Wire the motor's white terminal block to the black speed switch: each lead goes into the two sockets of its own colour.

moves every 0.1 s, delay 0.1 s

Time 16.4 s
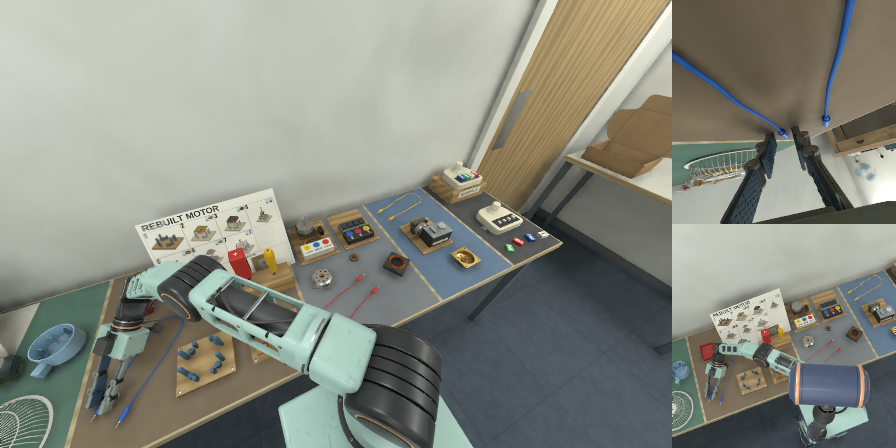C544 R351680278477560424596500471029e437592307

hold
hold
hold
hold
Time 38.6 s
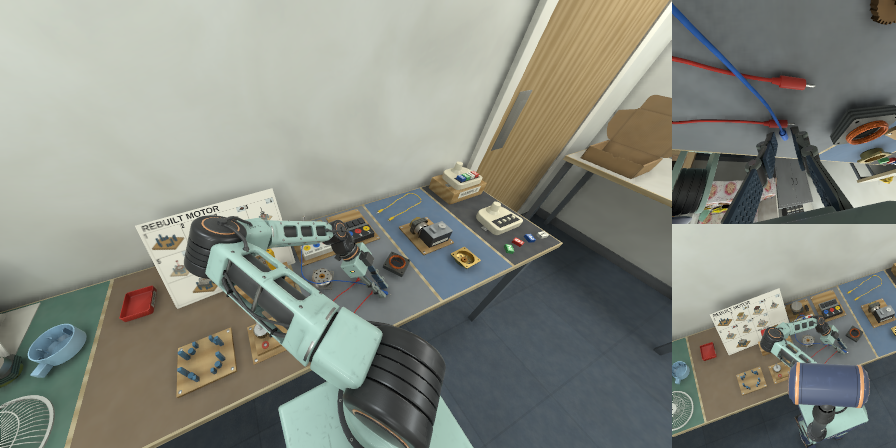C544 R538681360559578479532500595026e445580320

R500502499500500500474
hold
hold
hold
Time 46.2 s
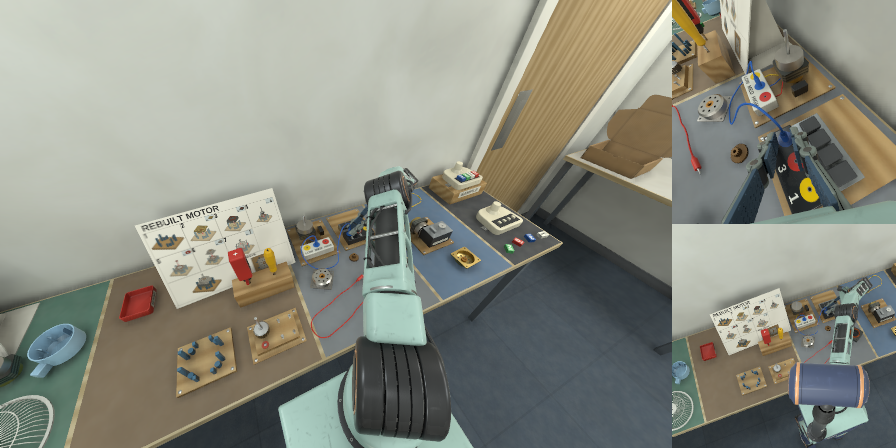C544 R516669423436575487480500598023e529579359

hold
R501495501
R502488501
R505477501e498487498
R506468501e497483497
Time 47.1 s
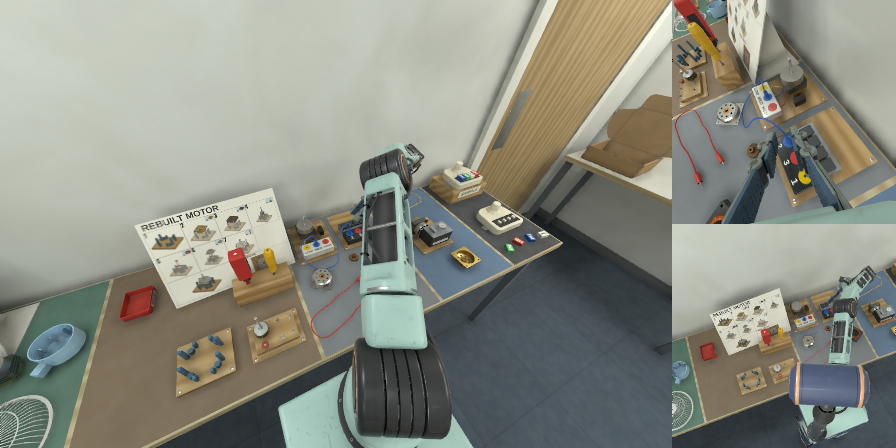C544 R519643423446583487476499597030e522560355

R495462487507490473500e439447474
R494482476509489470500e428449464
R494504464510489471500e427456455
R495518456511489472500
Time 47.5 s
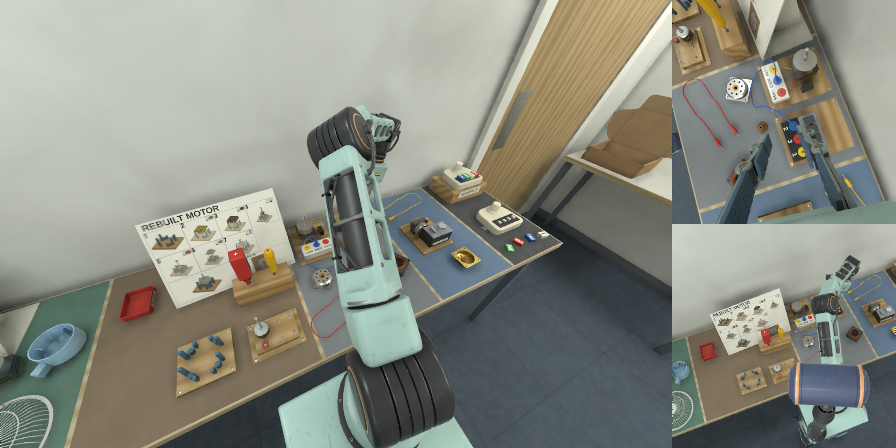C544 R517634414485599495461498592045e495538340

R495528451512489472500
R494531447513488471500e434484440
R494534445515488471500e433498437
R494534443517488471500
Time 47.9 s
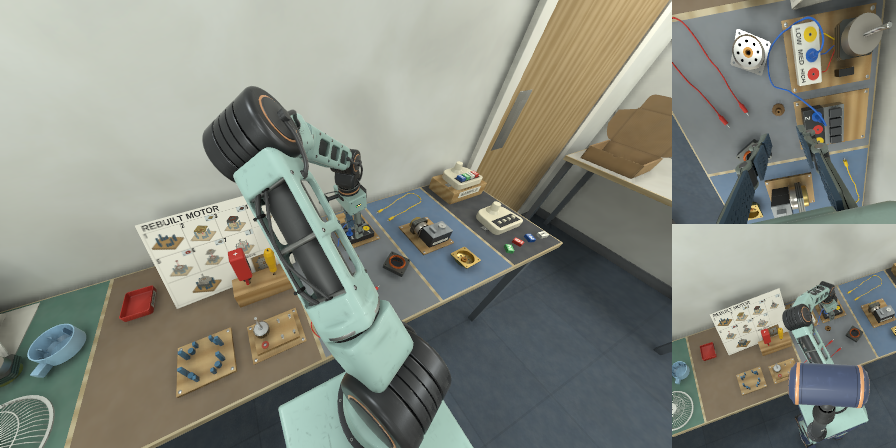C544 R514647392524596517446498584045e468530315

R495535445518489472500
R496534449518489473500
R498533457516491478500
R499531469513493484500
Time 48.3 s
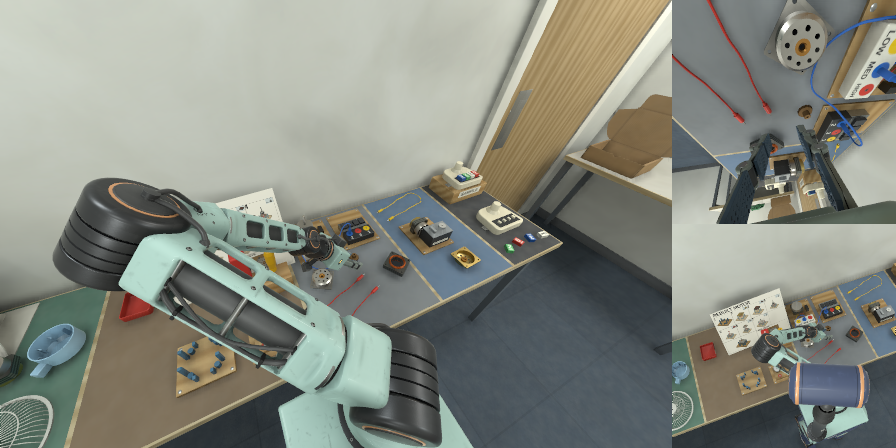C544 R512662370550573547433499574045e440550287

R501527482507496490500
R501519493503498495500
R500511498
R500505499
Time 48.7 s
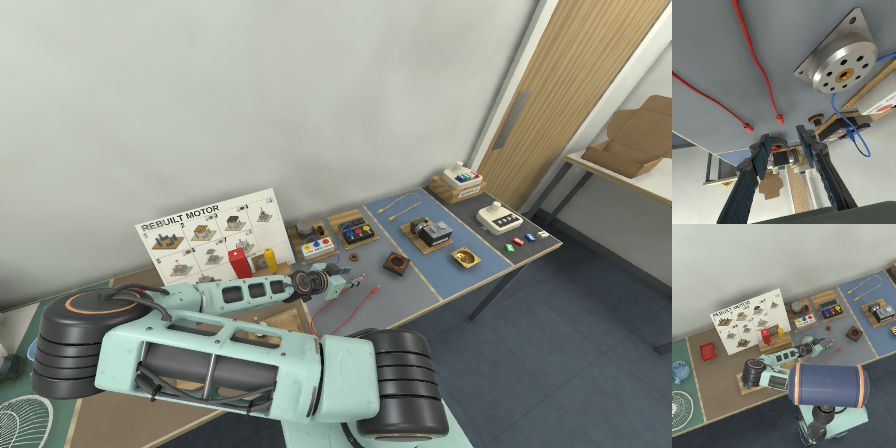C544 R512671365555563554430500571045e432569276

hold
hold
R503504503499500500481
R507508506
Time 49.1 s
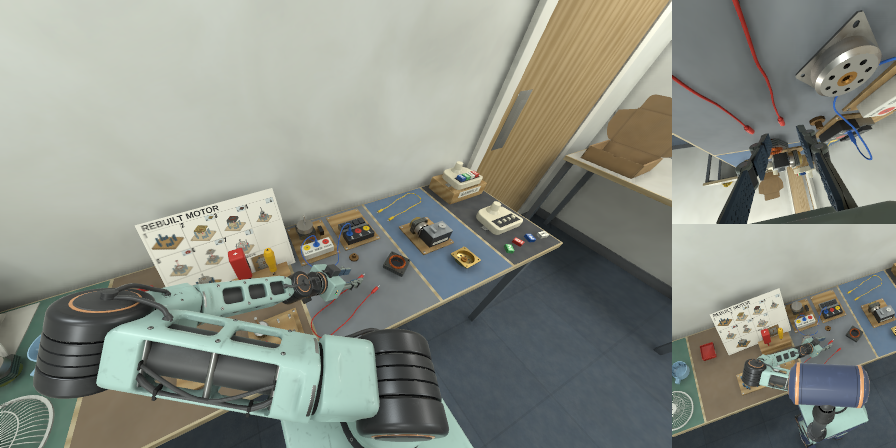C544 R512672366555564554430500571044e432568278

R511513509500500501500
R513516510
R510516509e507502533
R506514506499499500500e505504523
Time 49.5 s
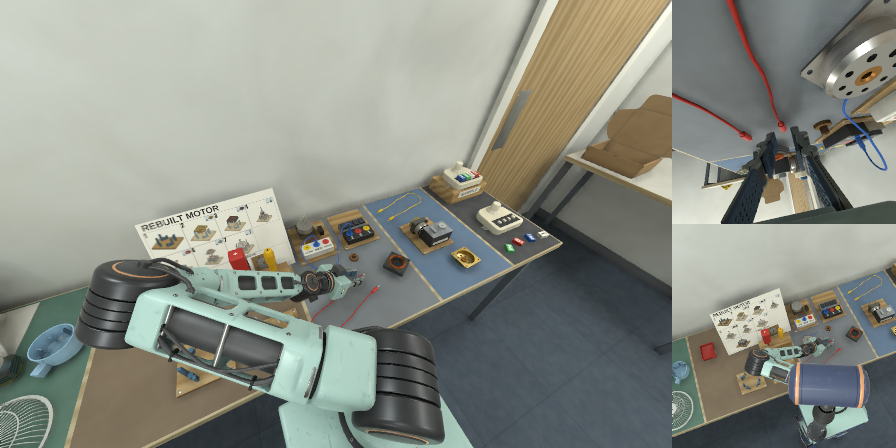C544 R517678369555564554430500572026e434570291

R503510502e502506511
R501506501e501505505
R500503500e501502503
Re501500503
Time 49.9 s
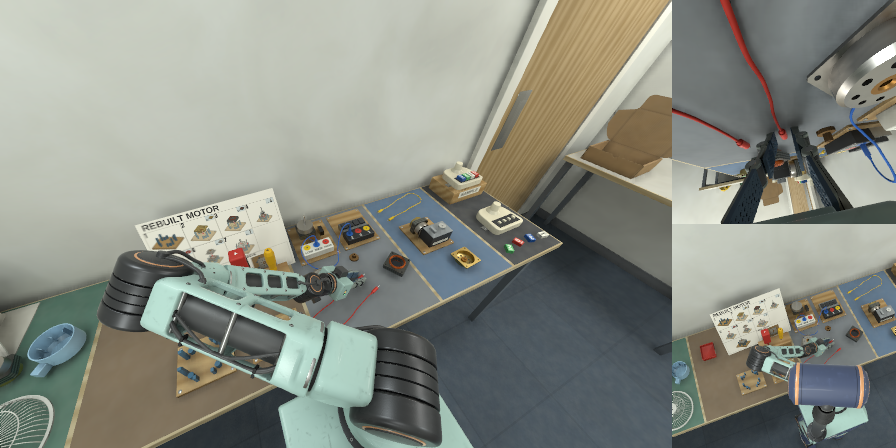C544 R518681370554564554430500571026e434571295

hold
R501502500500500500474
hold
hold
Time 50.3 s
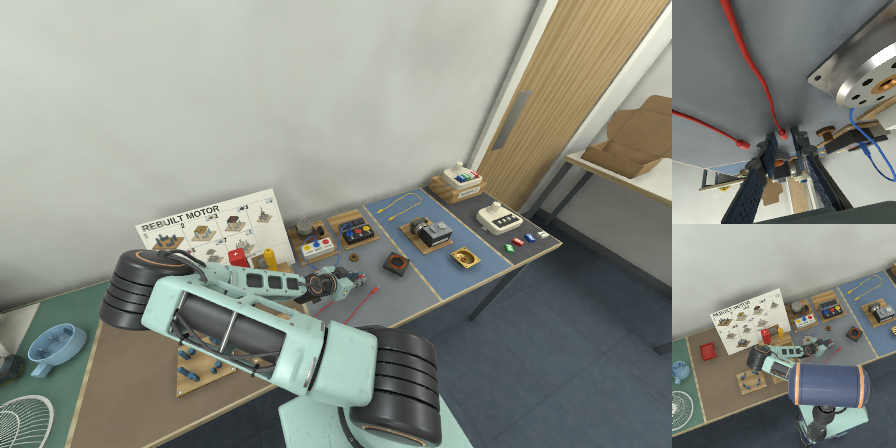C544 R518681370554564554429499571019e434572295

hold
R500501500
hold
hold
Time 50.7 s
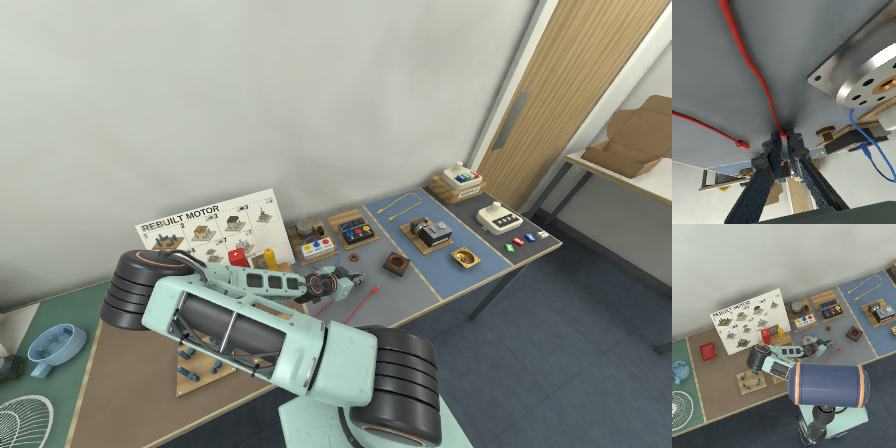C544 R518681370554564554430500571010e434572295

hold
R500496500
R500489500499501501500
R498477502496502503500
R494468506493504507500
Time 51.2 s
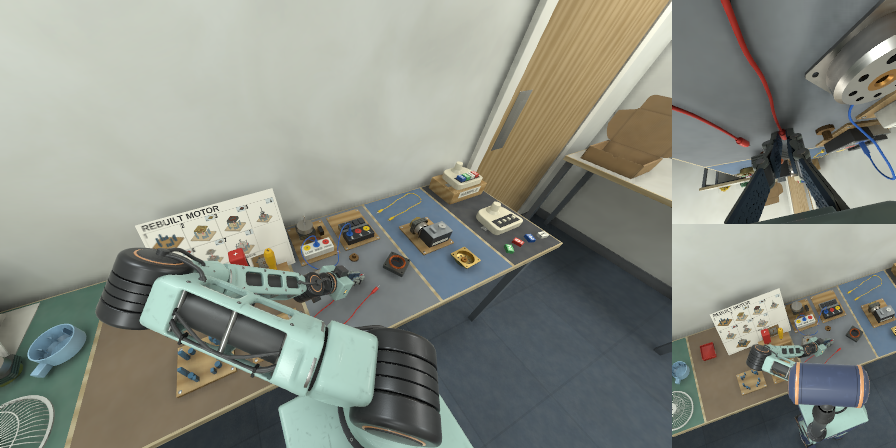C544 R518678370554566553430500571010e436565295

R490461510489508513500
R488459514486510519500
R485457518483512524500e558431523
R485457522482513526500
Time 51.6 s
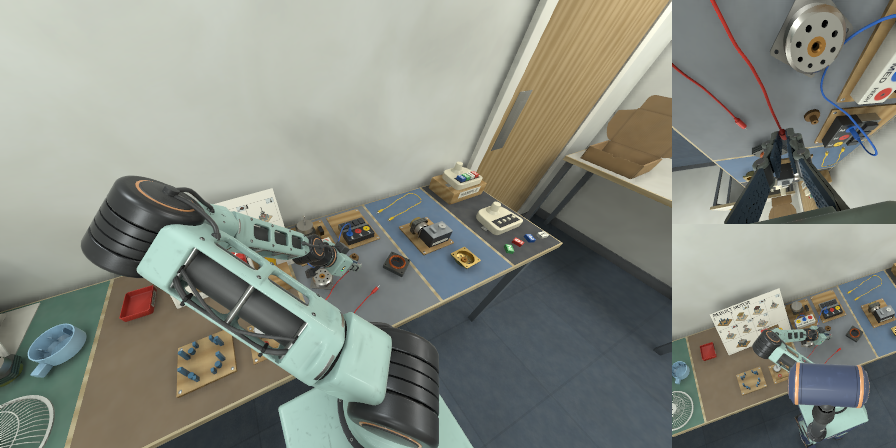C544 R513661375542584534439499579010e455534303

R482463525482513528500
R482470529483513529500
R482481532486513530500e550499547
R481490533488513531500e546513551
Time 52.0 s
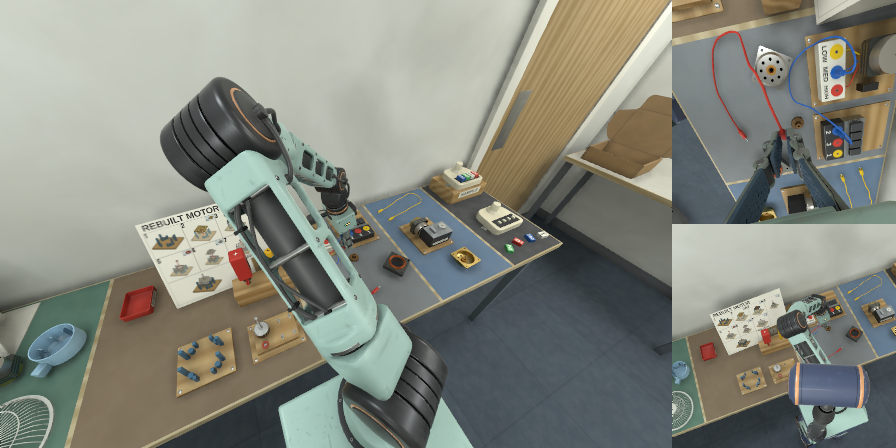C544 R506646386508600504456500590010e478525319

R479499535489513532500e546523553
R478504538490514533500e548530552
R479508536492513531500e546535547
R482512531495511528500e541536538
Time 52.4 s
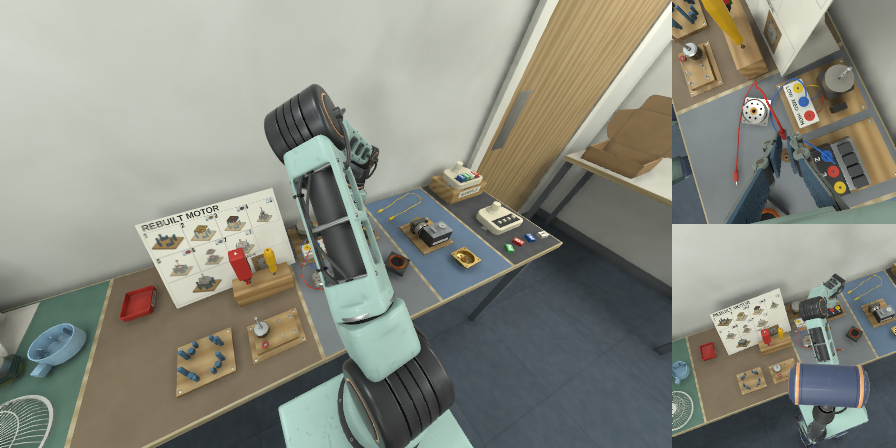C544 R498645401463592489474501597010e497537341

R485520524496510523500
R489527517497508516500
R492532510499505509500
R495532503500502504500
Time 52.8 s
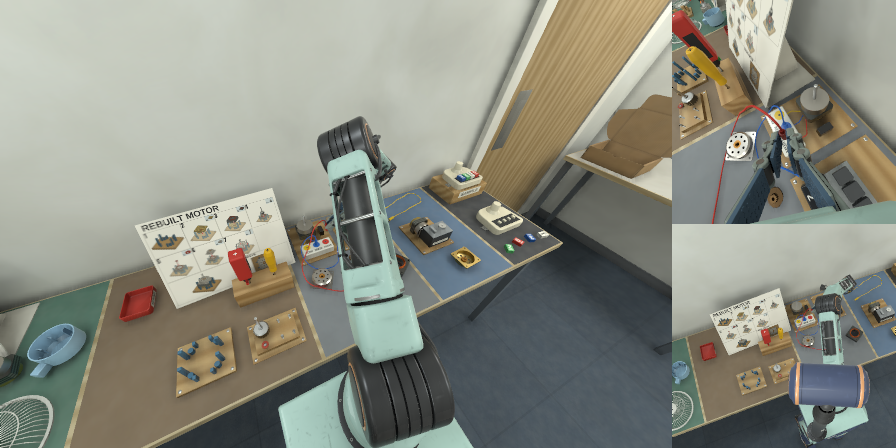C544 R493653410437577490485501599010e508551351

R498526500
R500517500
R499508500
hold
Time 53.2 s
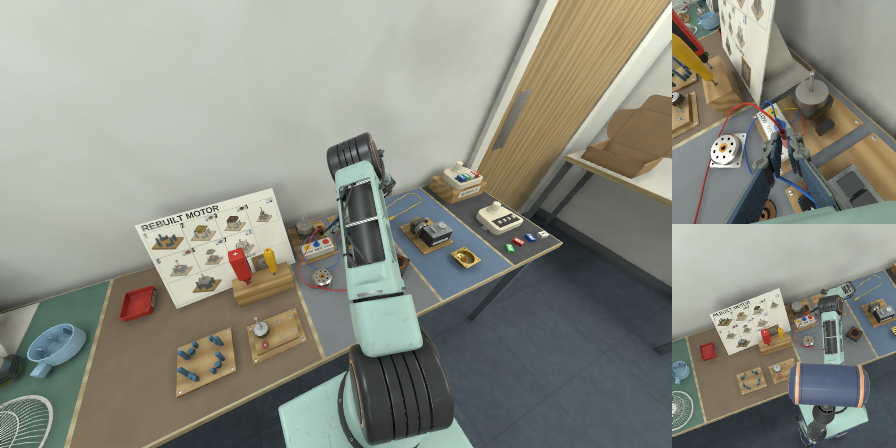C544 R492662411436576491486501599010e509556354

hold
R500500500
hold
hold
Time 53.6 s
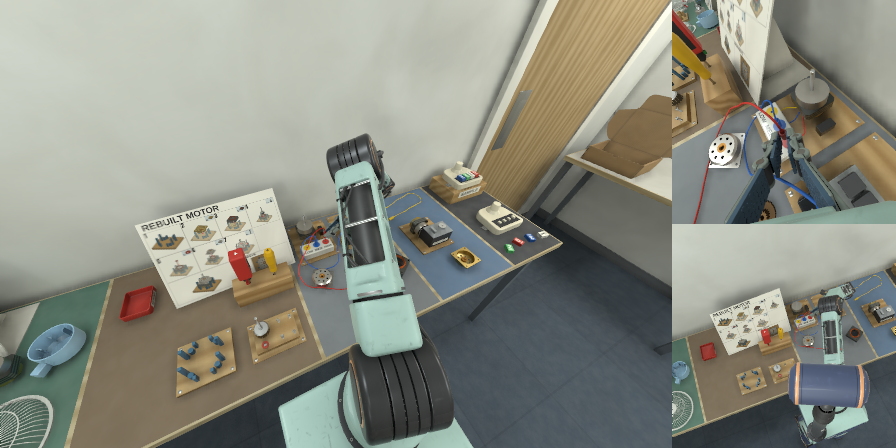C544 R492663411436576491486500599010e509556354

R501504501501500500500
R502507502
R501506502501500499500
R501504501
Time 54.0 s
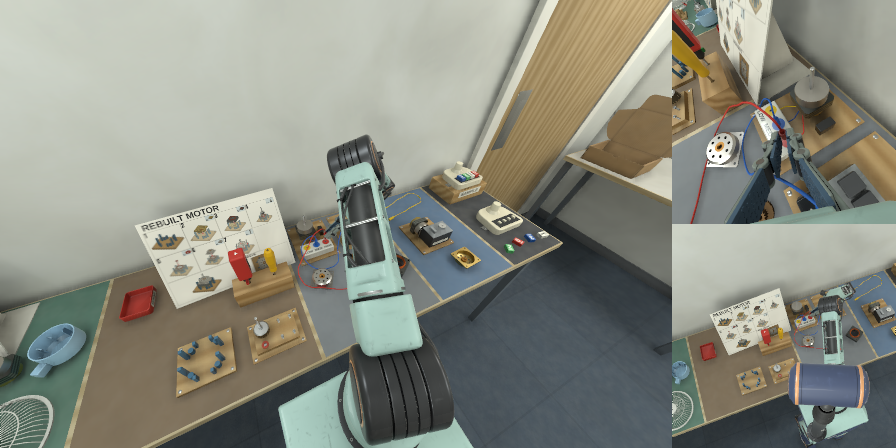C544 R493664411436576491486500599010e509557354

R500504500
R500505500
R500507500e498506502
R500507500e498506502
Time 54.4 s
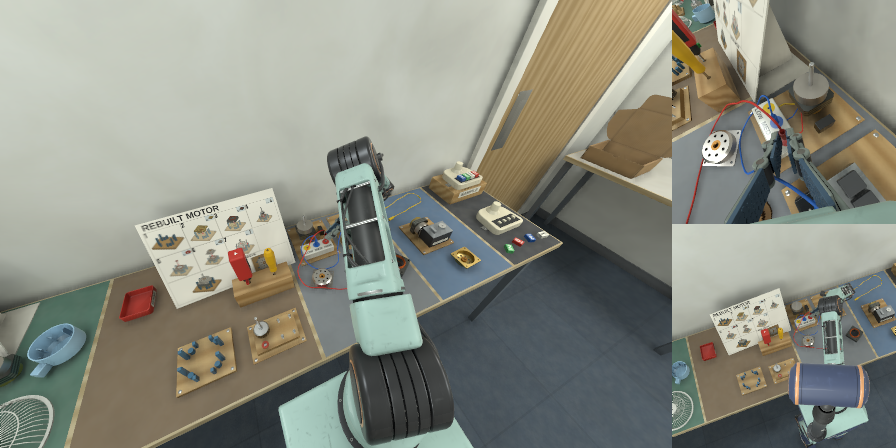C544 R492666411436577492486499599010e509559355

R500506500e499504501
Re500502501
hold
hold
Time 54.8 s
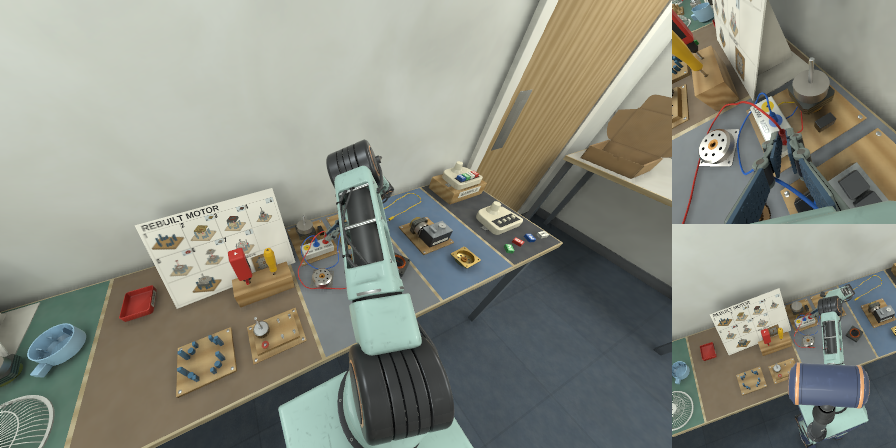C544 R492668411436576492486499599010e509560355

R500504500
R500507500
R500509500
R500511500
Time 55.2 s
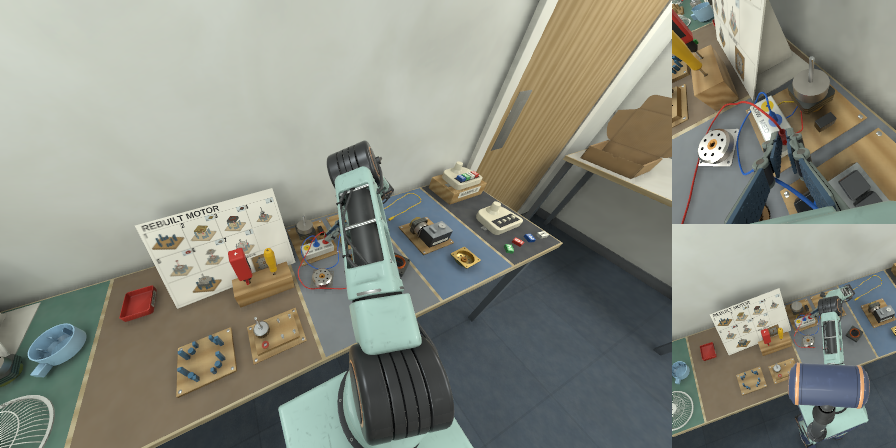C544 R492669412436576492486499599010e509561356

R501513500
R501512500
R501513500
hold
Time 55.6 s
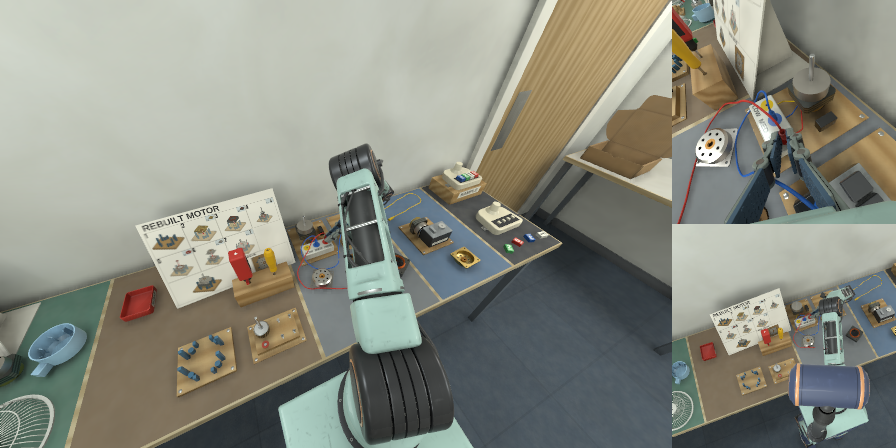C544 R492670412435575492486499599010e510562357

hold
R501513500
R501514500
R501515500
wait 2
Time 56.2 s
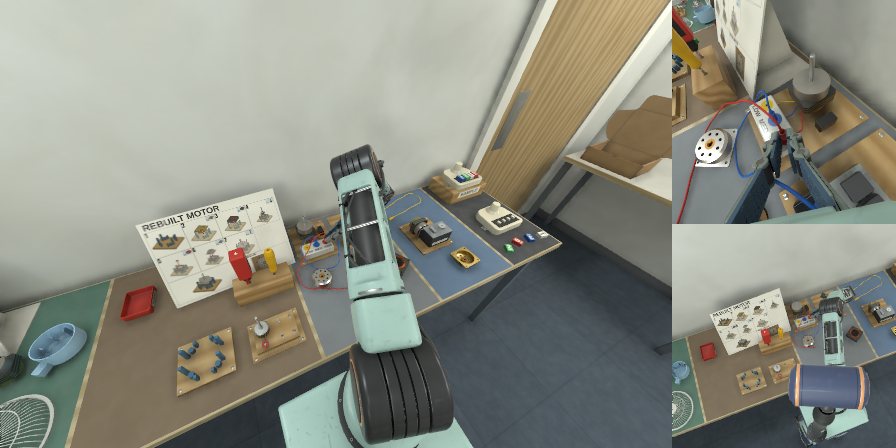C544 R492670412434575492486498599010e510563357

R501510500
R501506500
R501503500
R501499500
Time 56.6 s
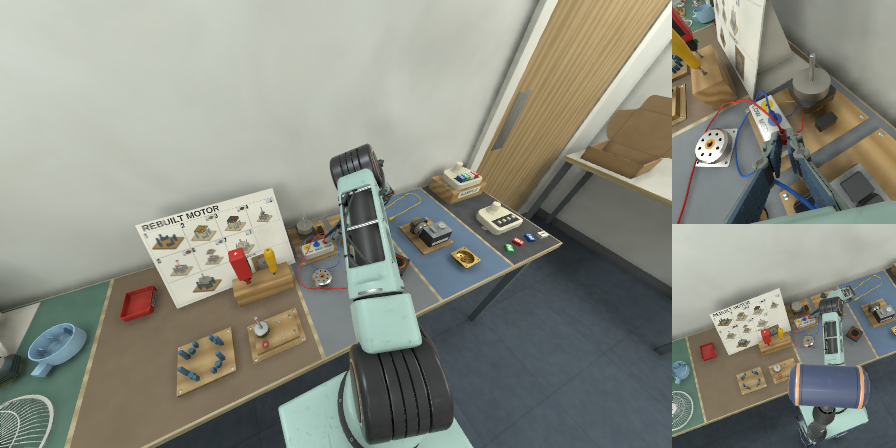C544 R492670412435576492486499599010e510561356

hold
hold
R501499500500500500513
hold
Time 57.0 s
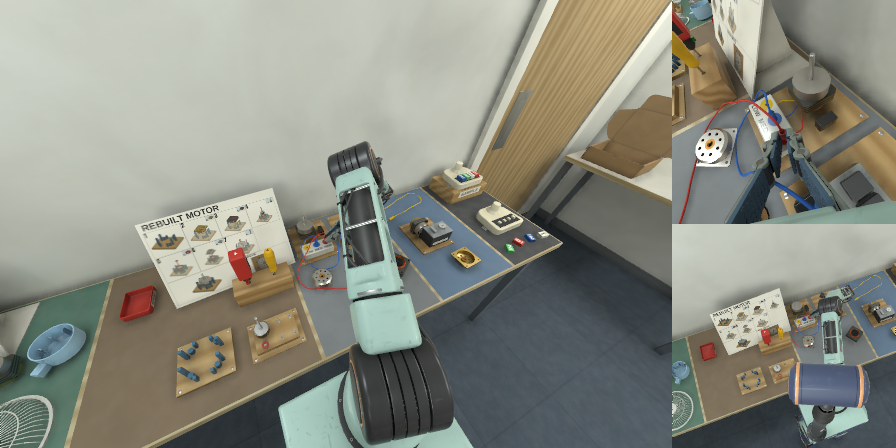C544 R492670411436577492486499599010e509561355

hold
hold
R500500500
hold
hold
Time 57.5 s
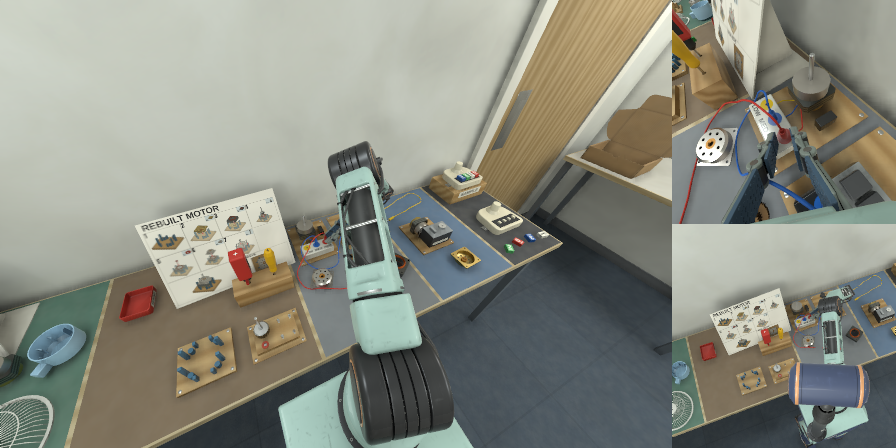C544 R493670411436577492486499599023e509561355

R501495500
R502488500
R504477501e498487495
R505467501e497482493
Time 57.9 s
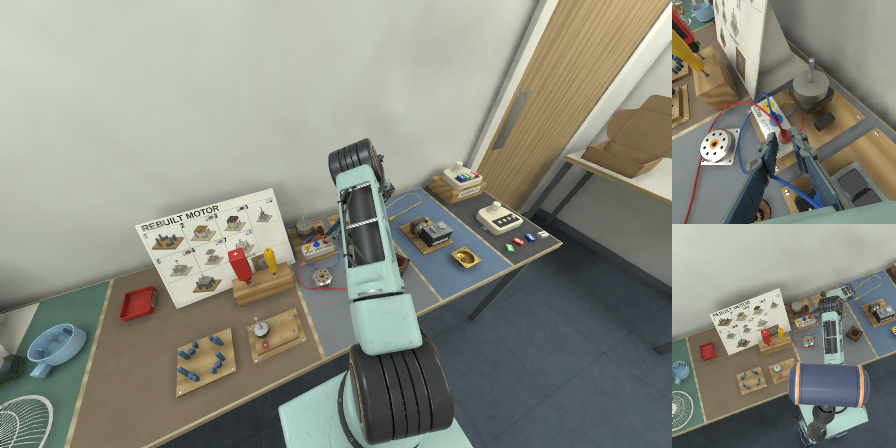C544 R494664411436577492486499599023e509557354

R504457501500500497500
R503451500500499492522
R501446499502497484500
R500446496503496476500e460459465
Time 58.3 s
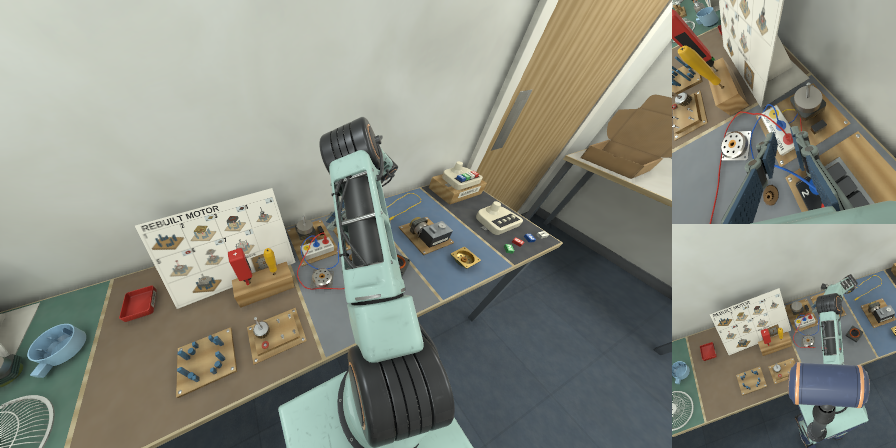C544 R495644411446584493485499599037e503542346

R503461486504496470500
R507480476504496467500
R514500465505496466500
R519517455506496466500e444488449
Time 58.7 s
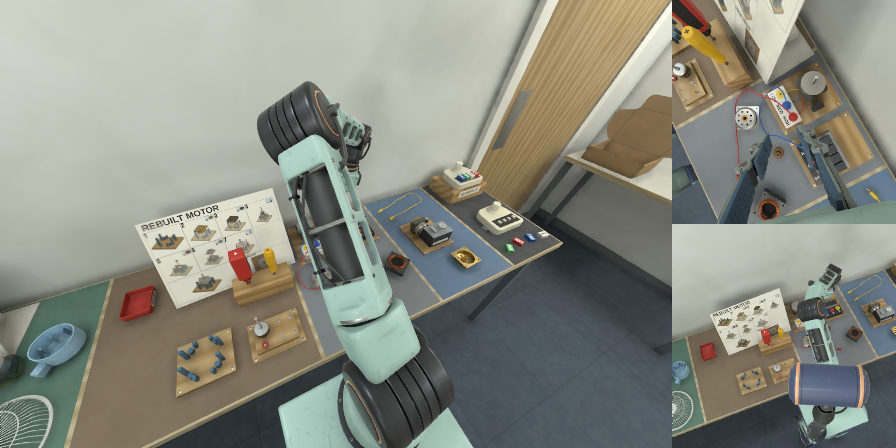C544 R498633402490599498480500598045e483528326

R522526450507495465500e439500447
R522527449507495465500e435515447
R522528448508495465500e430533445
R522528449509496466500e427553441
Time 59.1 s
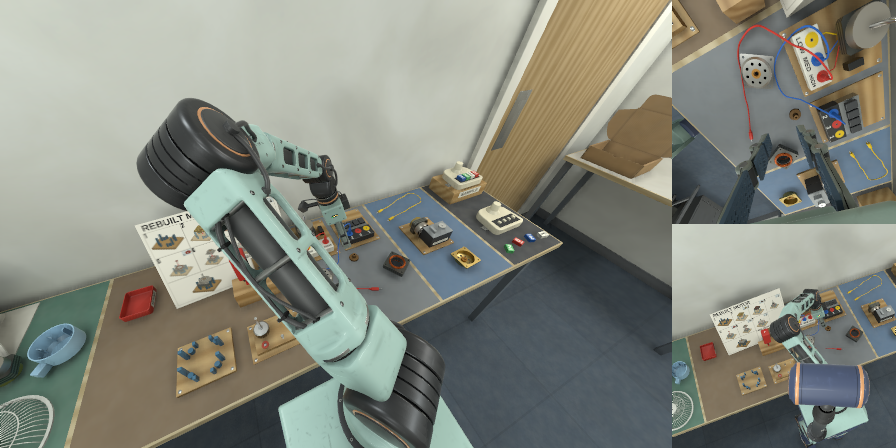C544 R508645380538592511473500596045e456533303

R523528451509496467500e430574437
R523529453509496467500
R518529463508497473500
R513529474506498481500
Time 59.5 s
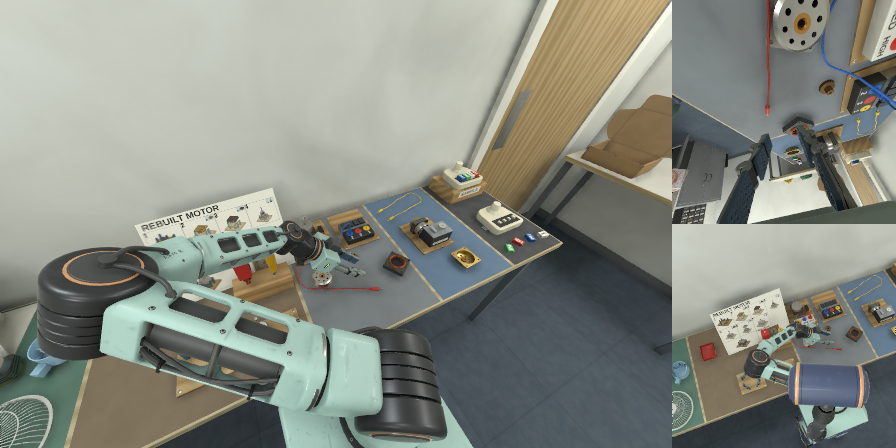C544 R516658361572564525468499595045e432567277

R508524487503499490500
R504516495500499496500
R501508499499500499500
R500503500
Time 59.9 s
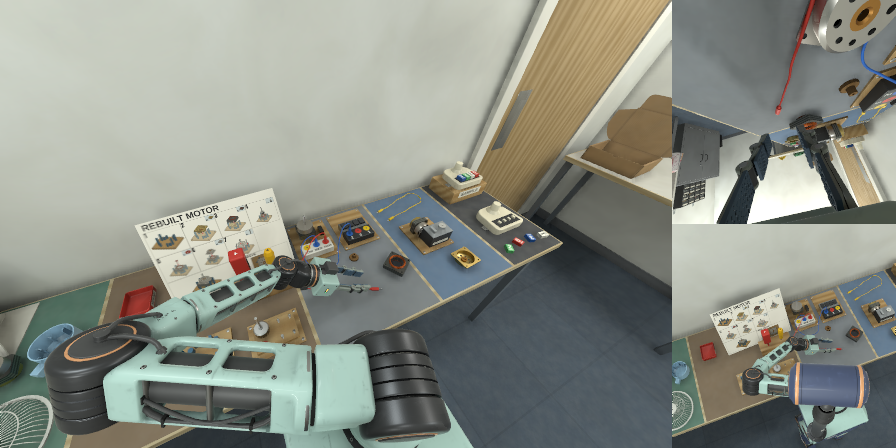C544 R518665357578556528467500594045e430581271

hold
hold
hold
hold
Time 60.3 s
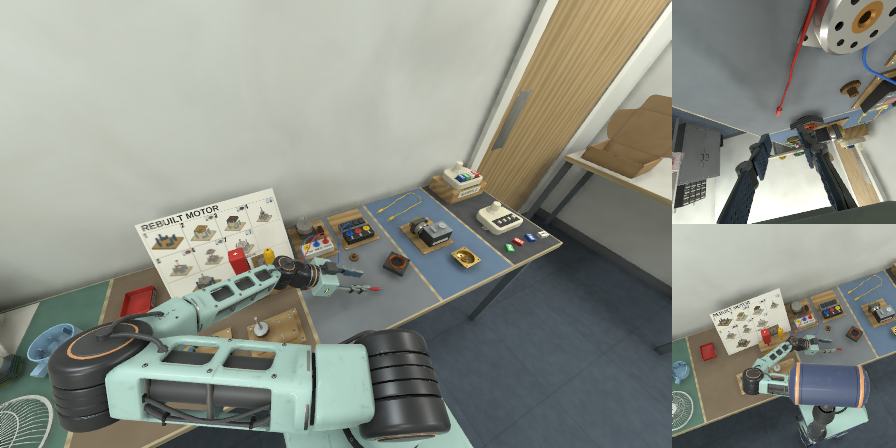C544 R518665357578556527467500594045e430581271

hold
R500499500
hold
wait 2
R502504502500505501500
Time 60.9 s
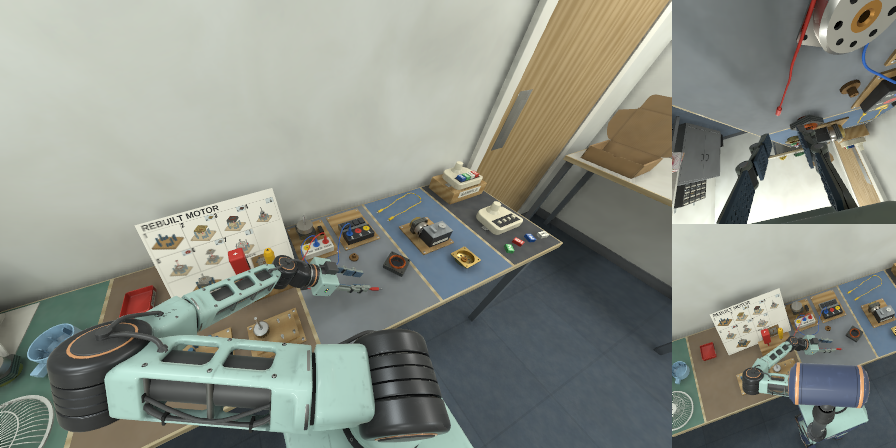C544 R518665357578556527467500594045e430580271

R506509505500511501500e500510523
R511515508500517502500e503514540
R514520509500521503481
R517522507500517503500
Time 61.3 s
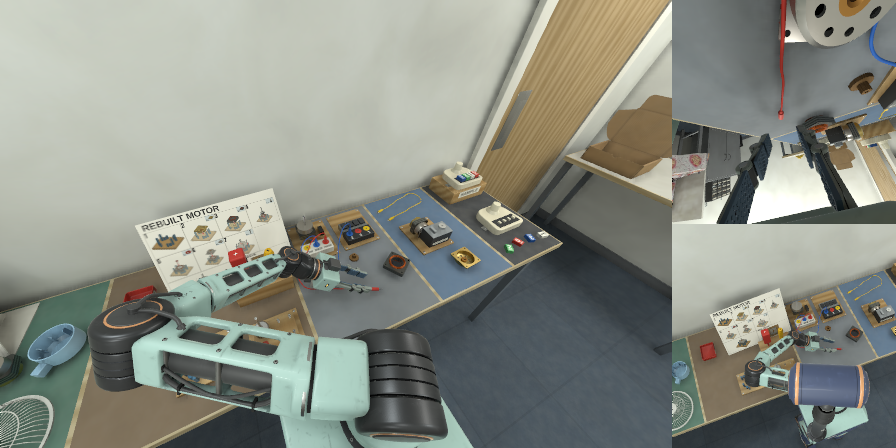C544 R522671360581558509490499599043e431586287

R519522504500511502500
R515519501
R510516501500501501500e503512509
R504511500
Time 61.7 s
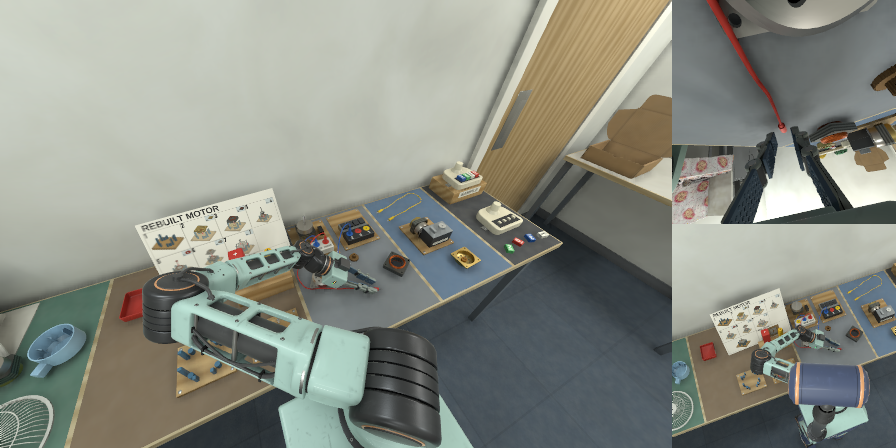C544 R529679361580560500500500600026e434591298

R502507500
hold
R500502500500500500490
R500502500500500500490
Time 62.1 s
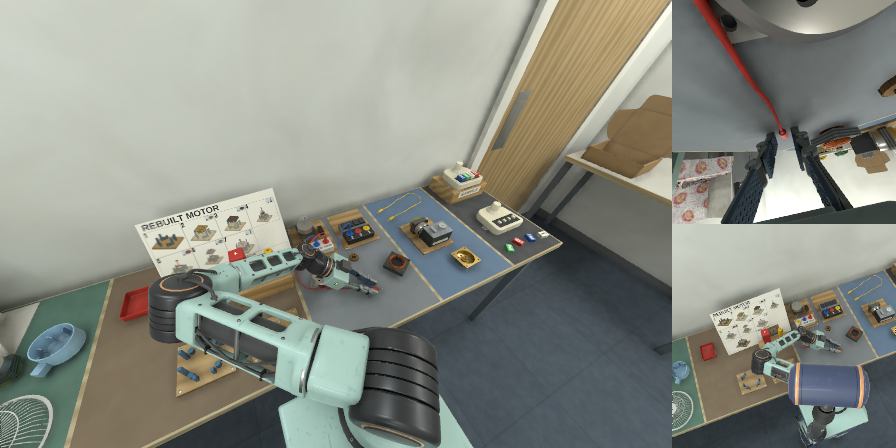C544 R529681361580560500500500600026e434593298

R500502500500500500490
R500502500500500501480
R500501500
hold
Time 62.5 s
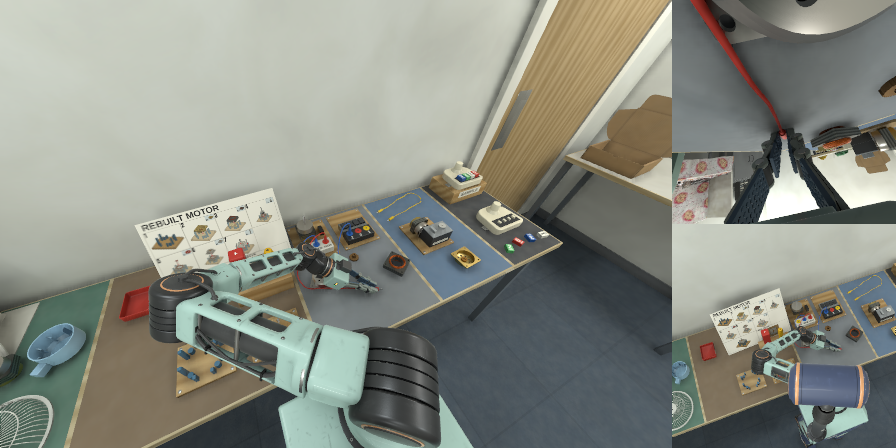C544 R529681361580560500500500600011e434592299

hold
hold
hold
hold
R500496500
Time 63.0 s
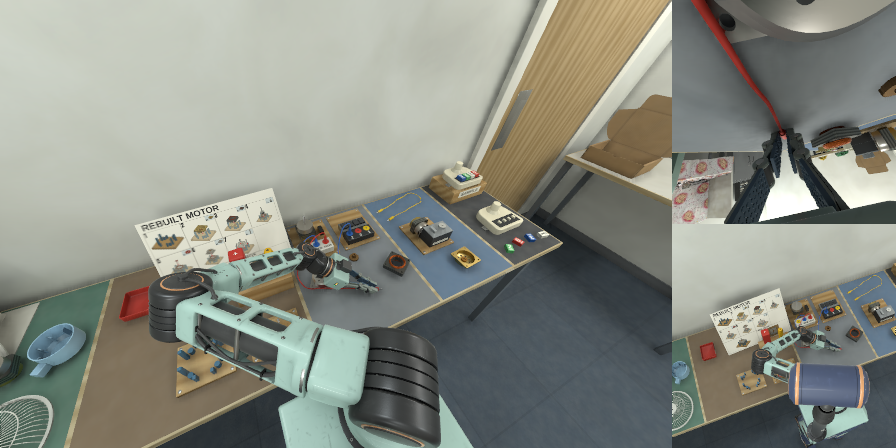C544 R529681361580560500500500600010e434592299

R499489500
R497475500500499503500
R493463501500500506500e501458498
R487451502500500511500e506438497
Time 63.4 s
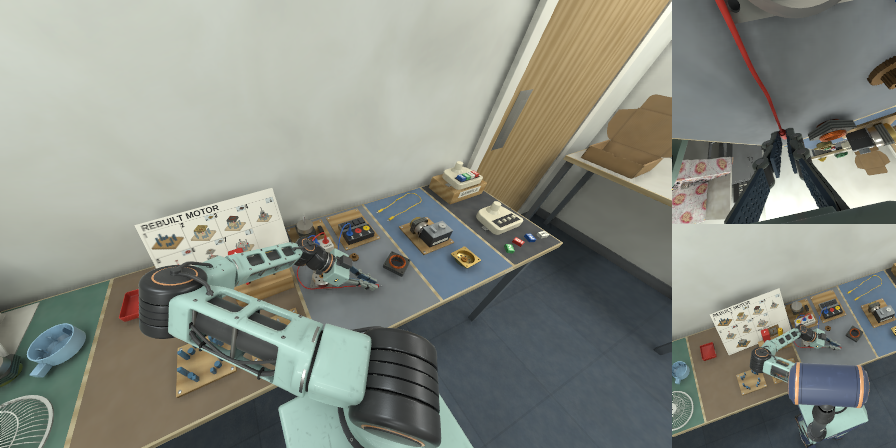C544 R528671362577564501500499600010e434581298

R483444503500500515500e514424496
R480439505500500519500e524415493
R479437507499500521500e534417493
R480438512499501521500e542425494
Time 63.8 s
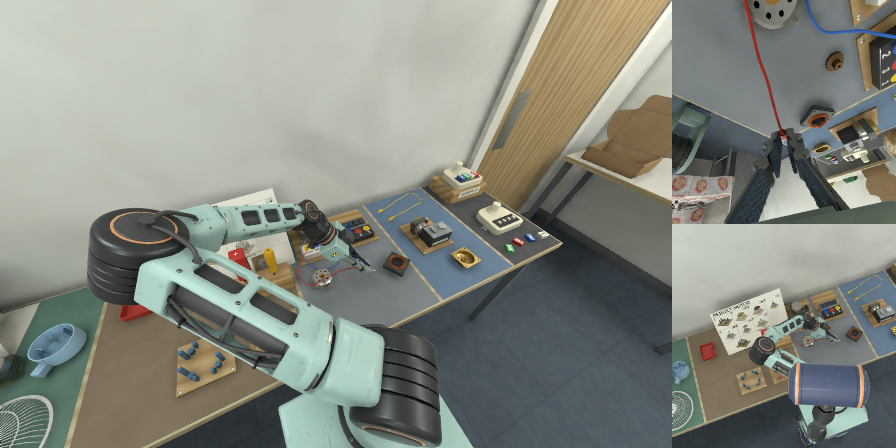C544 R520645364556583501499500600010e444546295

R481438518500501521500e547435497
R483440524500500522500e549446502
R486444528500500523500e550457509
R492456534500500523500e548470522
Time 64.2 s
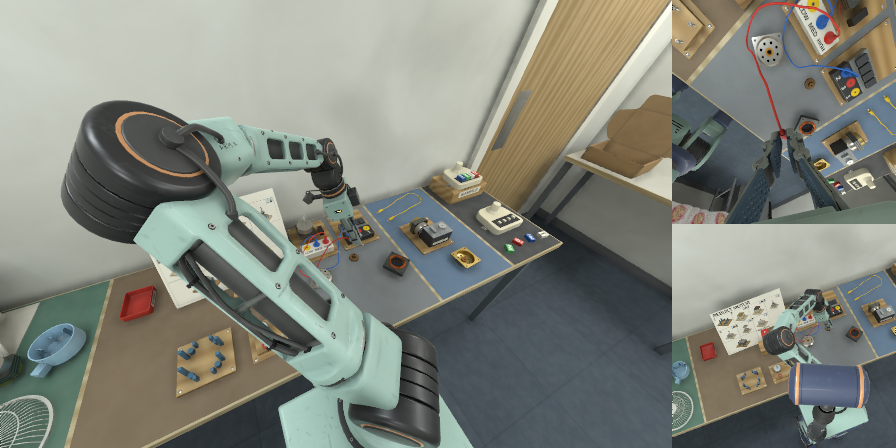C544 R512619373526596501500500600010e465521295

R497471540500500522500
R502491546500500522500
R507508551501500523500e540511558
R513523552501500523500e539523564
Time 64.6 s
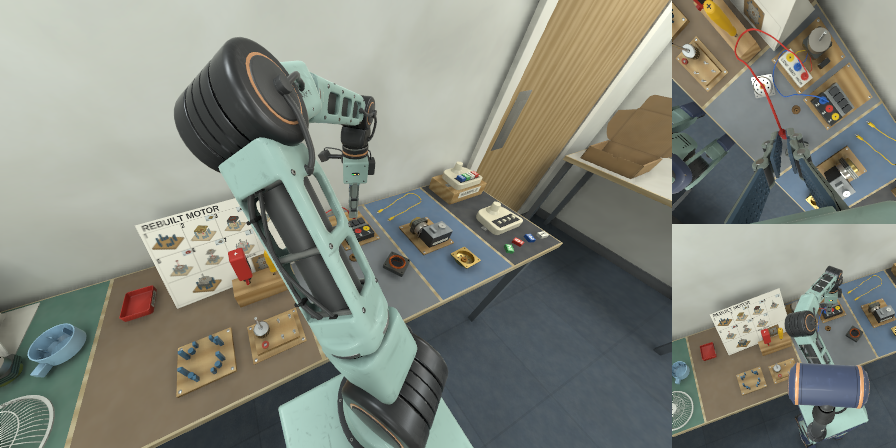C544 R513613391494600499499501600010e483519315

R517534552501500523500e544534566
R519541550502501523500e550542563
R520546549502501523500
R519549544502501521500
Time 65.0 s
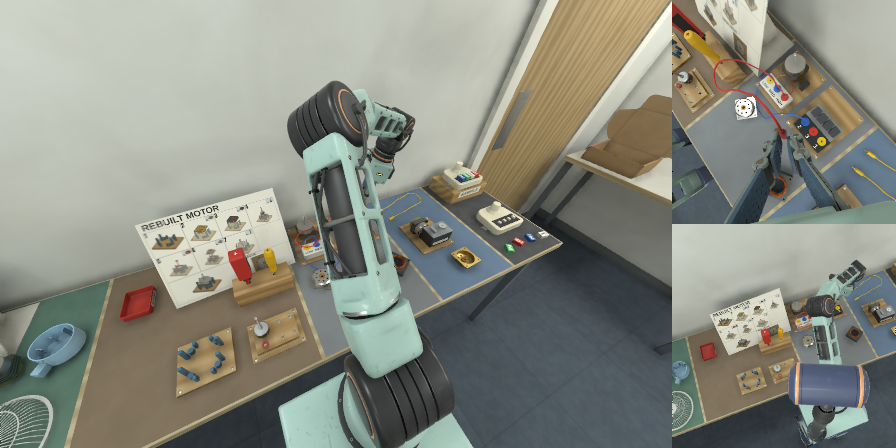C544 R521629413462592499499501600010e504537343

R518551537502501519500
R514550528501501515500
R510548520501501511500e537554520
R505543511501501507500e521541511
